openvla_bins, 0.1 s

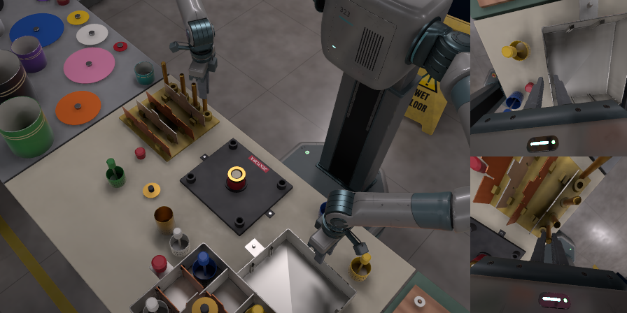R -104 -215 1603, -1 57 82, 27 -79 55, 15. L 239 264 1281, -1 57 82, -74 55 -39, 27. Base. Camera 2111, 1 -57 -82

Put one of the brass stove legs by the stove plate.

128 128 128 128 128 128 15 128 128 128 128 128 128 53 128 128 128
